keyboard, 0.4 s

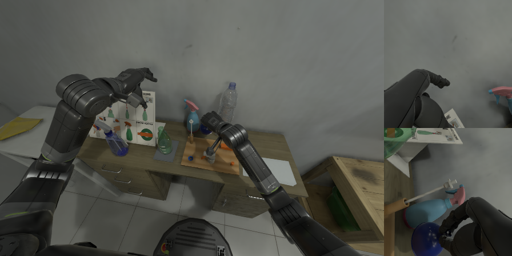R 77 473 462, 6 79 61, -69 -41 60, 3, tips 15 36 124, 23 52 125, 7 56 126, -10 43 56, -22 42 51. L -163 258 427, 17 82 55, -24 57 -79, 96, tips 15 10 124, 23 -99 126, 7 -104 126, -10 -40 66, -21 -39 59. Base. Head 7 44. Camera 610, 0 73 68, 100 1 0

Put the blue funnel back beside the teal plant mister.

R> d1 f5 w7 k1 x3 index 0 2 1 middle 0 -1 0
